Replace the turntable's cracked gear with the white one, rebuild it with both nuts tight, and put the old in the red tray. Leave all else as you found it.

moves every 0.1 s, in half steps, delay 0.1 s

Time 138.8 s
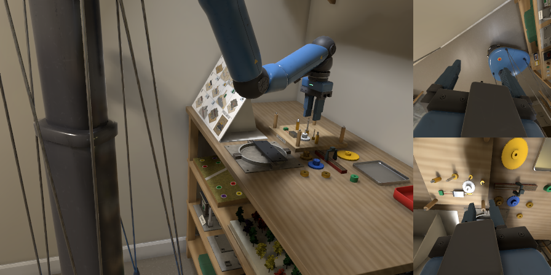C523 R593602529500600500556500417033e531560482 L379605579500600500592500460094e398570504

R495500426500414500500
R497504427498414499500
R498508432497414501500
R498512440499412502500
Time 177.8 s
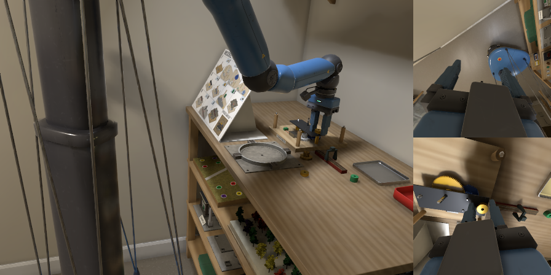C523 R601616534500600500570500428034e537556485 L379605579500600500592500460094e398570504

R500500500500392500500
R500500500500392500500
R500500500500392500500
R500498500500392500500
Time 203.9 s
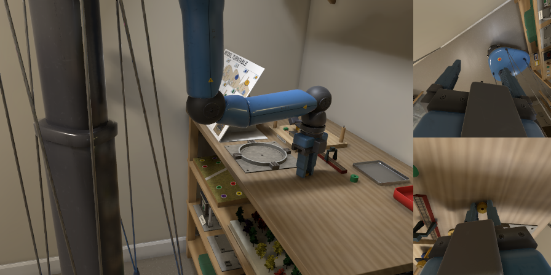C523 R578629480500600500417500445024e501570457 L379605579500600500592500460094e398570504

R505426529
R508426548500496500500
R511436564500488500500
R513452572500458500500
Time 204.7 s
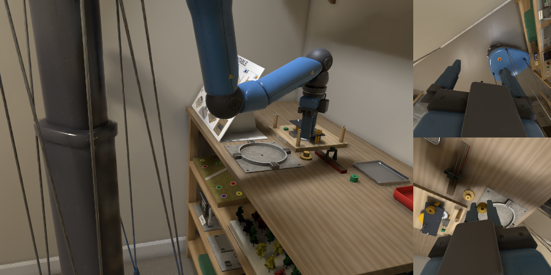C523 R582606503500600500452500412024e515568465 L379605579500600500592500460094e398570504

R519492604502418501500
R519496607502420501500
R518498609500422500500
R519498607501424498500
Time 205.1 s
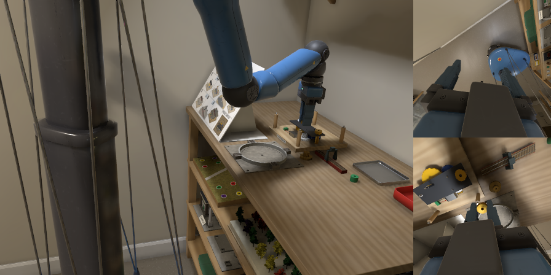C523 R586604526500600499514500401024e525563478 L379605579500600500592500460094e398570504

R519498607503424499500
R519498604502424501500
R518498599500428500500
R516502586501438498500
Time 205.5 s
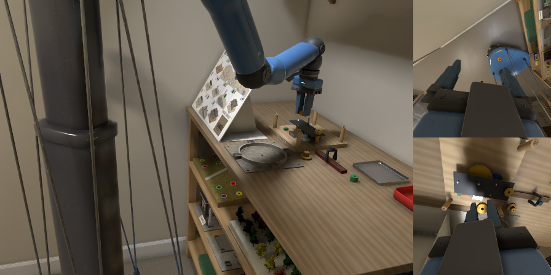C523 R590604550500600499567500425024e535554493 L379605579500600500592500460094e398570504

R512510570503448499500
R507524540503470499500
R503536514
R502534501
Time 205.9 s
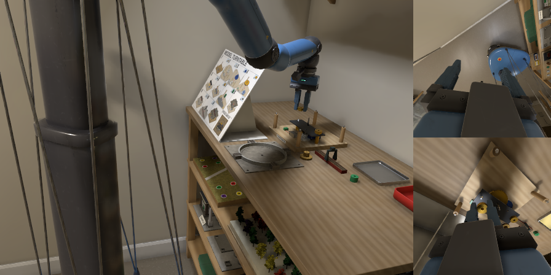C523 R592607566500600500589500455024e540543505 L379605579500600500592500460094e398570504

R501522498500500500500
R501510498
hold
hold
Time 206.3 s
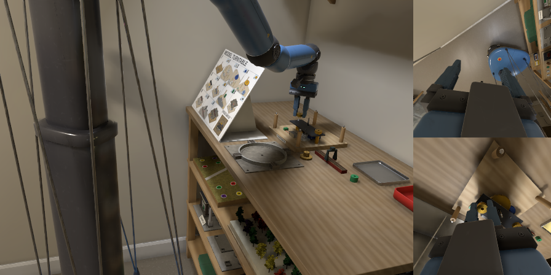C523 R592612566500600500590500456024e541542506 L379605578500600500592500460094e398570504

hold
R498502499
R497504498
R498508499
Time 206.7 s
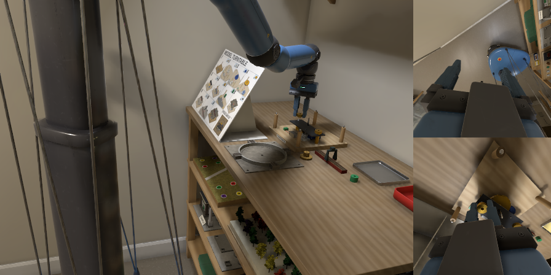C523 R592613566500600500590500456024e541542506 L379605579500600500592500460094e398570504

R500510500
R500510500
R498510499
R498508499
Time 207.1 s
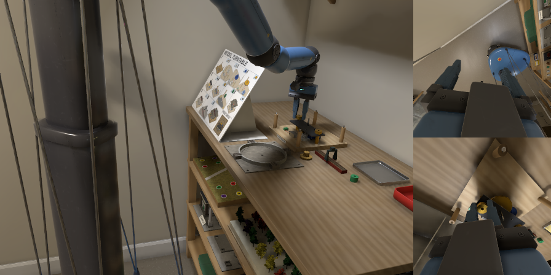C523 R592615566500600500590500456024e541542506 L379605579500600500592500460094e398570504

R501504498
hold
hold
R500502500500544500500
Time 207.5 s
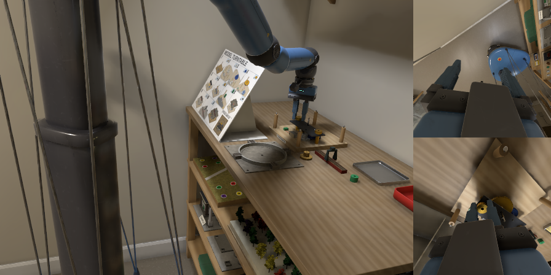C523 R592616566500600500590500456024e541542506 L379605579500600500592500460094e398570504

R500502500500588500500
R500502500500602500500
R500502500500604500500
R500502500500606500500
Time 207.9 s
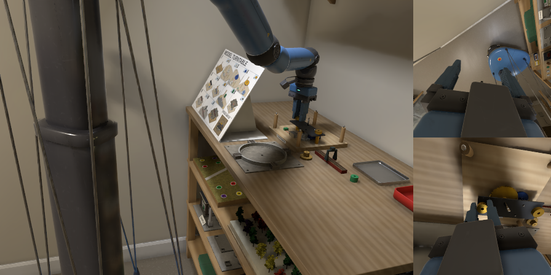C523 R592616566500600500547500412024e541542506 L379605578500600500592500460094e398570504

R500502500500604500500
R500502500500604500500
R500502500500604500500
R500502500500604500500
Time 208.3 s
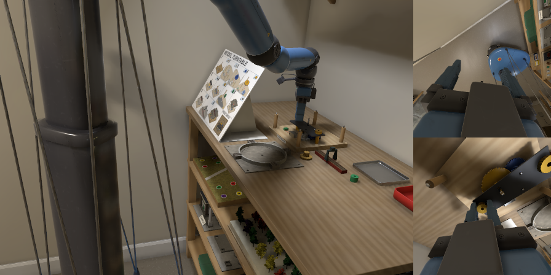C523 R592616566500600500471500404024e541542506 L379605578500600500592500460094e398570504

R500502500501604498500
R502502501500604500500
R502502501500604500500
R502502501501604498500
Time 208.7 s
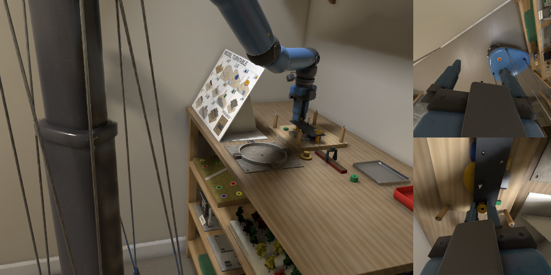C523 R592616566499600500412499452024e541542506 L379605578500600500592500460094e398570504

R502502501500606500500
R502502501500604500500
R502502501500596500510
R502502501500560500500
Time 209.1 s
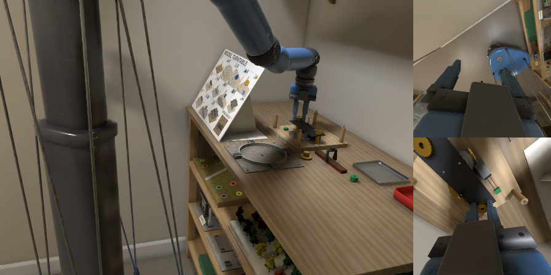C523 R592616566499600500404499528024e541542506 L379605578500600500592500460094e398570504

R502502501498522499500
hold
hold
hold
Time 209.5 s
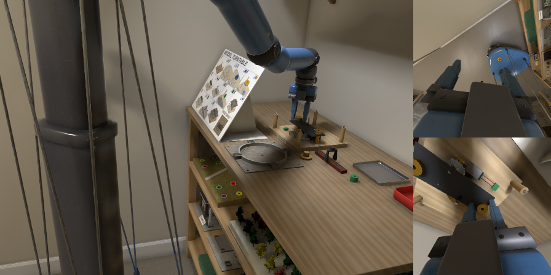C523 R592616566500600499411500545034e541542506 L379605579500600500592500460094e398570504

R500498500501494498500
R498498499503456499500
R498498499500414500500
R500500500500394500500
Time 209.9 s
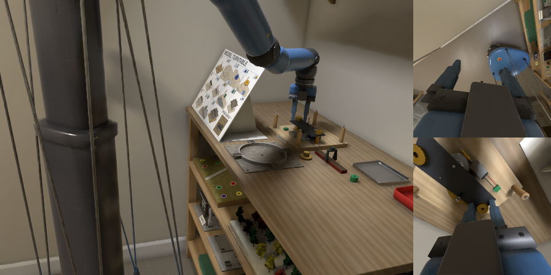C523 R592616566500600500403500523034e541542506 L379605579500600500592500460094e398570504

R500500500500392500500
R500500500500392500500
R500498500500392500500
R500498500500392500500
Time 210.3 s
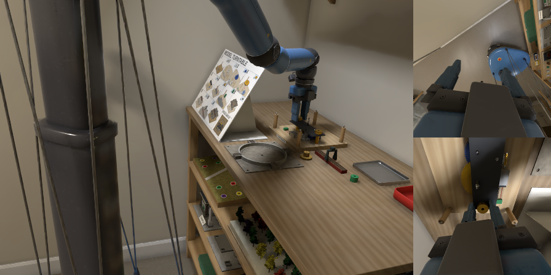C523 R592616566500600500417500444034e541542506 L379605579500600500592500460094e398570504

R500500500500392500500
R500500500500392500500
R500498500500392500500
R500498500500392500500
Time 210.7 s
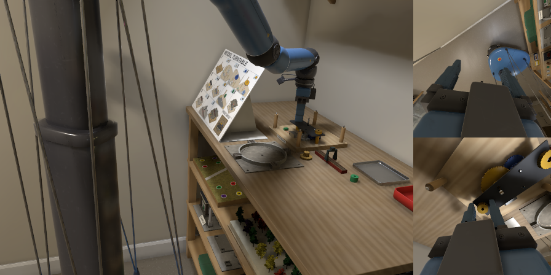C523 R592616566500600500485500401034e541542506 L379605579500600500592500460094e398570504

R500500500498392499500
R499500497498392499500
R498498499500390500500
R500500500499392502500
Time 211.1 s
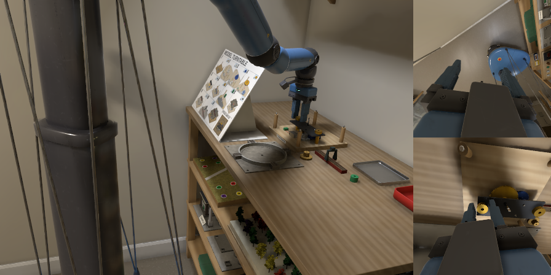C523 R592616566501600500563500422034e541542506 L379605579500600500592500460094e398570504

R500500500499392502500
R500498500500392500500
R500498500500392500500
R500500500500392500500
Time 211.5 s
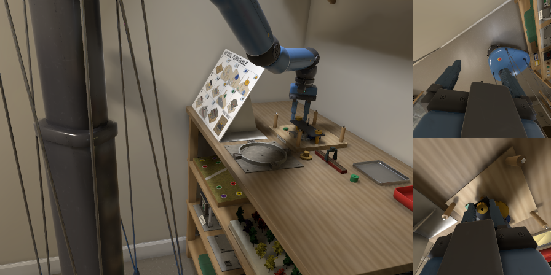C523 R592616566500600500600500493034e541542506 L379605579500600500592500460094e398570504

R500500500500392500500
R500498500500392500500
R500498500500392500500
R500498500500392500500
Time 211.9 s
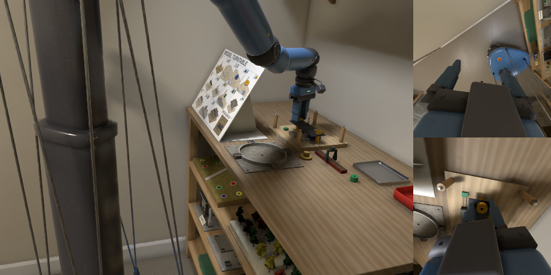C523 R592616566500600500573500568034e541542506 L379605579500600500592500460094e398570504

R500500500500392500500
R500500500500392500500
R500498500500392500500
R500498500500392500500
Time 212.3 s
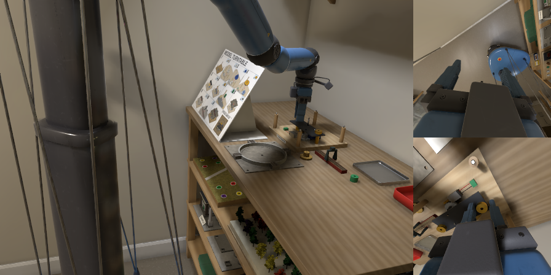C523 R592616566500600500499500600034e541542506 L379605579500600500592500460094e398570504

R499500497500398500466
R499500497500436500500
R500500500502476501500
hold
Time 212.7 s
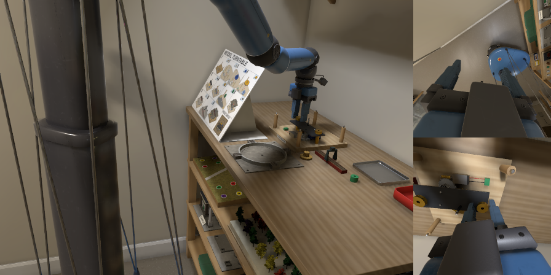C523 R592616566500600500443500582027e541542506 L379605579500600500592500460094e398570504

R500500500500498500500
hold
hold
hold
hold
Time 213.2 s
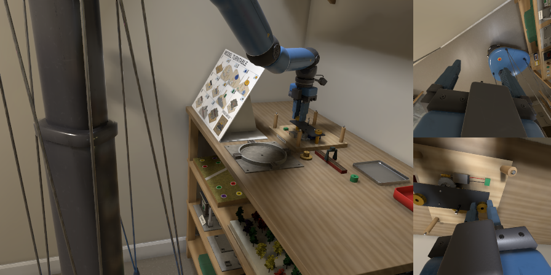C523 R592616566500600500442500581024e541542506 L379605579500600500592500460094e398570504

R500500500500546500500
R500500500500592500500
R500500500500608500500
R500500500500608500500
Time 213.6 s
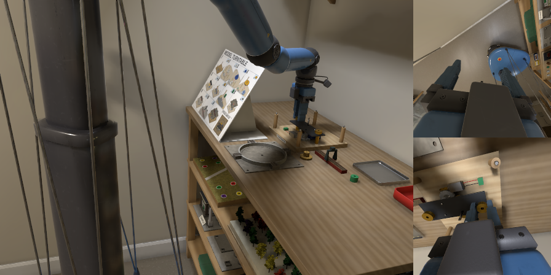C523 R592616566500600500483500599024e541542506 L379605578500600500592500460094e398570504

R500500500500608500500
R500500500500608500500
R500500500500608500500
R500500500500608500500
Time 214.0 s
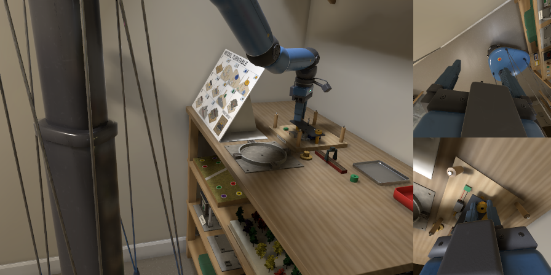C523 R592616566500600500561500579024e541542506 L379605578500600500592500460094e398570504

R502500501500608500500
R502500501500608500500
R501500503500608500500
R501500503500608500500
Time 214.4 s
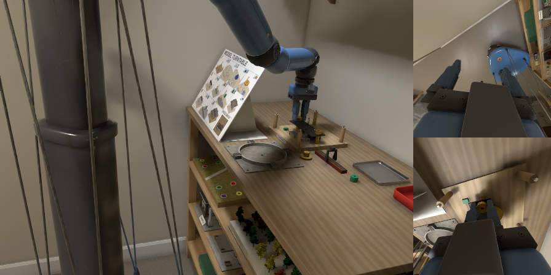C523 R592616565500600500600500509024e541542506 L379605578500600500592500460094e398570504

R502500501500608500500
R502500501500608500500
R502500501500608500500
R502500501500608500500
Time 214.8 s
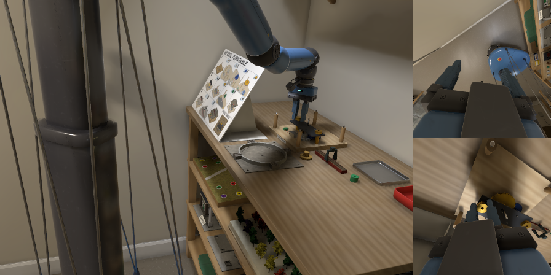C523 R592616566500600500575500433024e541542506 L379605578500600500592500460094e398570504

R502500501500610500500
R502500501500608500500
R502500501500608500500
R502500501498608499500
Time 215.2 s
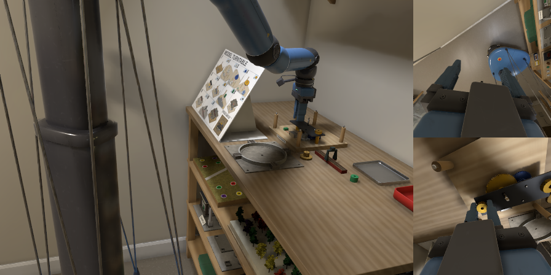C523 R592616566500600500512500401024e541542506 L379605578500600500592500460094e398570504

R503500499498608499500
R503500499500608500500
R503500499500610500500
R503500499500608500500
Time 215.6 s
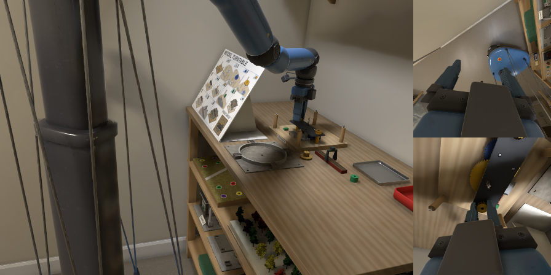C523 R592616566500600500428500431024e541542506 L379605579500600500592500460094e398570504

R503500499500608500500
R503500499500608500500
R503500499500610500500
R501500498500602500510
